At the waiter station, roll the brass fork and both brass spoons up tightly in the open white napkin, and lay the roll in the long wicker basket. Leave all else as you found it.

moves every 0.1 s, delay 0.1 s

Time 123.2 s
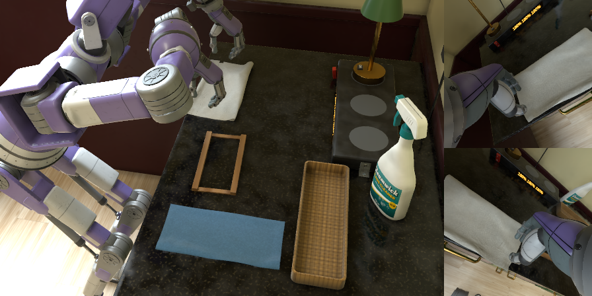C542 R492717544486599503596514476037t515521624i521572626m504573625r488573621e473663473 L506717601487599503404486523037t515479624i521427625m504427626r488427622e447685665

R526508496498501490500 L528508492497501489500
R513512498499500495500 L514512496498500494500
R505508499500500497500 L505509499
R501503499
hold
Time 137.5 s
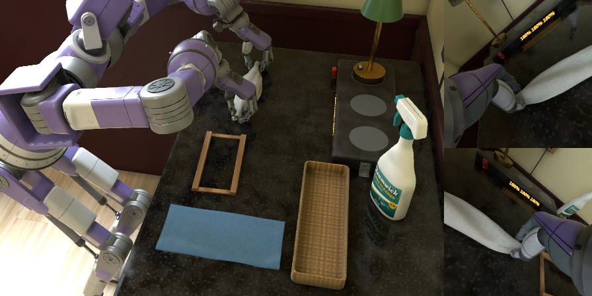C542 R515726538500600500597500477010t515530625i521554625m504556625r487555622e474669470 L529726594501600500403501523011t516469625i521442626m505442625r487442621e461693660

R501503499i500495500m500496500r500495500 Lt499495500i500507499m499504500r500505500
Rt500509499i500494498m500496500r500494500 L500504500t500494500i500507499m499504501r500505500
Rt500508499m500495500 Lt500493499i499502499m500505500r500505500
Rt500505499i500498499m500495500 Lt500497499m500506500r500505500
Rt500513496i500495498m500498499 L500504501t500494499i499504499m500501500r500504500
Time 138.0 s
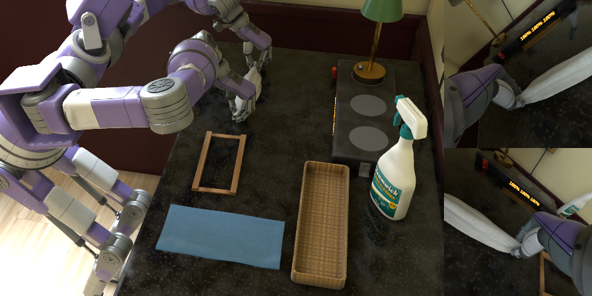C542 R515726538500600500597500477003t515532626i521551625m504550626r487547622e474669470 L529726594501600500403501523004t515466626i521447626m504447626r487450622e461693660

Rt502527490i499487495m500495497 L500503501t501481494i499511496m500504498
Rt504539483i498480491m501492495 Lt503467487i499518492m501507496
R501503500t504541480i497478489m501490494 Lt505460480i498524488m501510494
hold
L500503501t505462481
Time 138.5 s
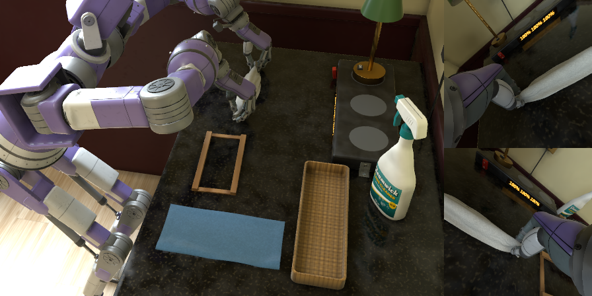C542 R515726538500600500597500477001t515534625i521550626m504550625r487547622e474669470 L529726594500600500403500523001t515464625i520448626m503449625r487453622e461693660

hold
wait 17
R500494499 L501495500
R501484498 L501485501
R502473497499501499500 L502474501500500499500
R501467495499501497500 L502468498499500497500
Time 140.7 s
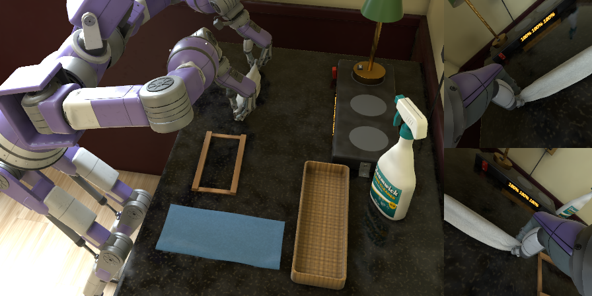C542 R516723538500600500597500477001t515534625i521550626m503551625r487547622e474667470 L529723594500600500403500523000t515464625i521448626m503449625r487453622e462693659

R503466485499500496500 L504466487499500496500
R505470471499500495500 L505469473499500495500
R506479459499500495500 L505478461499499495500
R505487454499499495500 L505487456499499495500
R505491451499499496500 L505491453499499496500e538502466
